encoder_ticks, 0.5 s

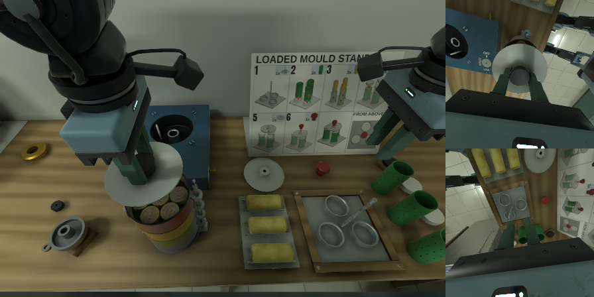R joints 132 59 -87 121 -74 100 -28, 410 -267 1059, 0 -1 -100, 100 2 0, 22. L joints -22 147 70 124 -58 78 -7, 360 120 1078, 0 2 -100, -100 -3 0, 38. Torso joints 418. Base. Head 0 50. Camera 185 0 1321, 64 0 -77, 0 -100 0
3546,2720,1054,3422,1203,3189,1730,22,1797,3719,2849,3458,1391,2932,1965,38,418,0,0,2048,2048,2618

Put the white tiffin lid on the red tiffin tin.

3545,2720,1054,3422,1203,3188,1730,22,1791,3721,2841,3464,1380,2920,1971,0,418,0,0,2048,2049,2618
